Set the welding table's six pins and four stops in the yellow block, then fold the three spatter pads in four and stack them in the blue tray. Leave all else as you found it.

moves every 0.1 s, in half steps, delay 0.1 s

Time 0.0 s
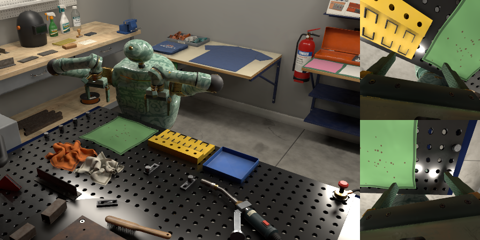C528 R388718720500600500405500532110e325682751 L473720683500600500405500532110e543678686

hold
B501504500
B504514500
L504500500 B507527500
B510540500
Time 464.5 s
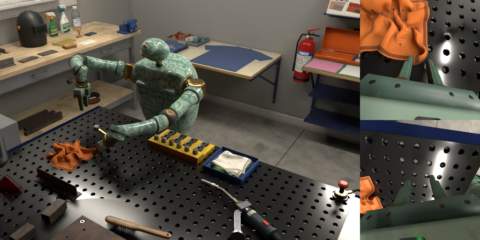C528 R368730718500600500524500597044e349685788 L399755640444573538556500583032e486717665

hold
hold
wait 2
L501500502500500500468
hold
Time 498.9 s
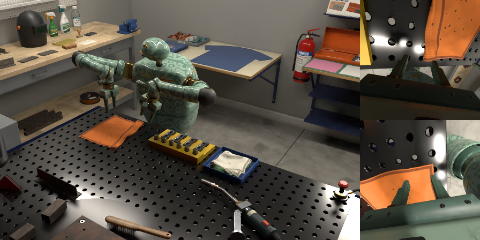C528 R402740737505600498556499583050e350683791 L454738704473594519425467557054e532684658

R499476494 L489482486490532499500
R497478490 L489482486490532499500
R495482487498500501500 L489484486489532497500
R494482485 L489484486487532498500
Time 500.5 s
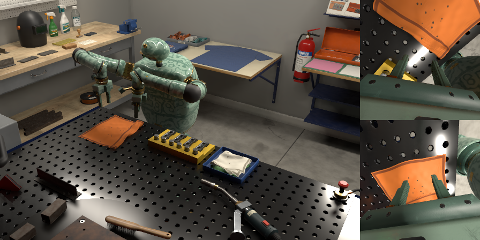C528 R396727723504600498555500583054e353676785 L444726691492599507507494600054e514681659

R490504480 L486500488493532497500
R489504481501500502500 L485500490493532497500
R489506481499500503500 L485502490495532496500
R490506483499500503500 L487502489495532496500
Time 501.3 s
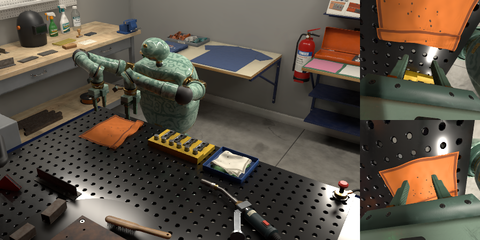C528 R391729715501600500556500583054e355676778 L437727686499600501551500586054e504684660

hold
L501498502500502500500
L501498502
hold
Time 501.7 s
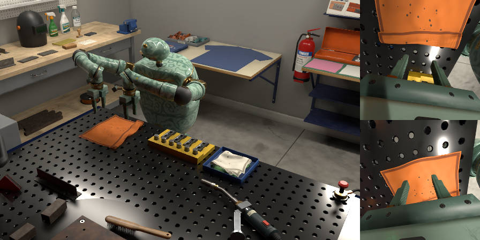C528 R390730714500600500555500583054e355676778 L437727685500600500556500583054e503684661

R501500502 L498502501
R500506500501500502500 L494508506
R500514500 L487514510
R500522500 L479522512
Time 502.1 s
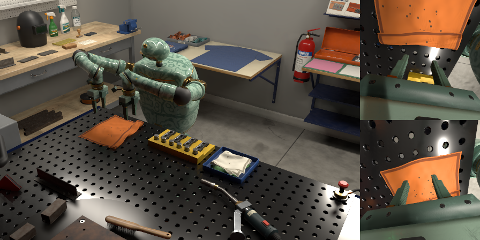C528 R390731714500600500556500583054e355676777 L436728686500600500556500583054e503685661

R500526500 L474528515
R498530501 L472532519
R500532500 L470534520
R500534500 L467536519
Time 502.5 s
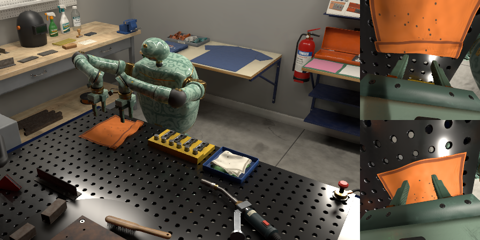C528 R390737714500600500556500583054e354679776 L430735689501600500556500583054e497688662

R500534500 L467536519
R500534500 L468536521e465532507
R500534500 L470536520
R500534500 L473540516
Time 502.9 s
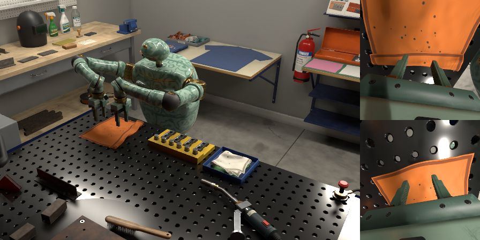C528 R390745713500600500556500583054e353683775 L423743693501600500556500583054e489694664

R501530502 L478540513
R502528503 L487542510
R501526502 L492540507
R500520500 L495530503
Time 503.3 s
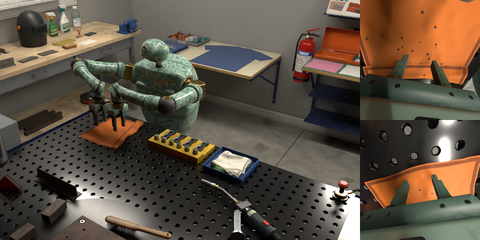C528 R390752713500600500556500583054e352688774 L419752696500600500556500583054e484700665

R500512500 L498518504
R501504502 L499506503
L501502502
hold
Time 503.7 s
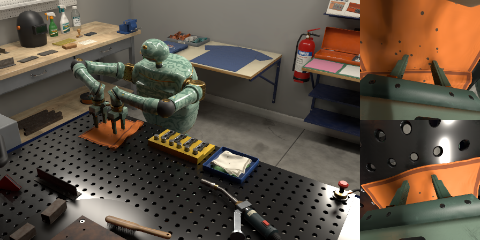C528 R390754713500600500556500583054e352689774 L418756696500600500556500583054e483704665

hold
R501500502
hold
R500502500
R500502500
hold
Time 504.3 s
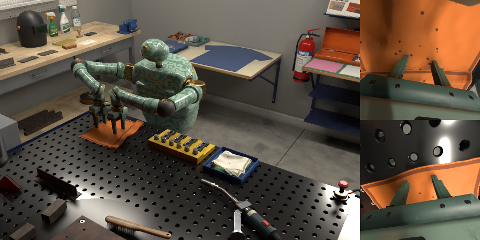C528 R390755713500600500556500583054e351690774 L418756696500600500556500583054e483704665

R501500502
hold
R501500502
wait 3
R500500500
R500502500
L500500500
